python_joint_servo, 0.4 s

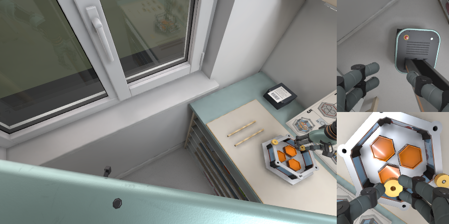R joints 9 45 74 44 -88 -92, 438 -545 139, 0 0 -100, 16 99 0, 17, tips 0 -19 145, 12 15 146, -12 15 147. L joints -55 1 136 1 -81 91, 131 240 107, 0 0 -100, 0 -100 0, 38, tips 0 28 146, 12 -27 147, -12 -27 147. Torso joints 930. Base. Camera 118 9 826, 51 8 -86, 15 -99 0
right.servo_j([0.150, 0.783, 1.298, 0.773, -1.528, -1.603])
right.gripper.move(0.017)
right.move_thumb(0.000, -0.019, 0.145)
right.move_index(0.012, 0.015, 0.146)
right.move_middle(-0.012, 0.015, 0.147)
left.servo_j([-0.963, 0.021, 2.371, 0.010, -1.407, 1.587])
left.gripper.move(0.038)
left.move_thumb(0.000, 0.028, 0.146)
left.move_index(0.012, -0.027, 0.147)
left.move_middle(-0.012, -0.027, 0.147)
torso.move(0.930)
base.move(0.000, 0.000, 0.000)

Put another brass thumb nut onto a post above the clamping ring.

right.servo_j([0.341, 0.763, 1.011, 0.704, -1.486, -2.450])
right.gripper.move(0.003)
right.move_thumb(0.000, -0.008, 0.141)
right.move_index(0.012, 0.007, 0.143)
right.move_middle(-0.012, 0.006, 0.143)
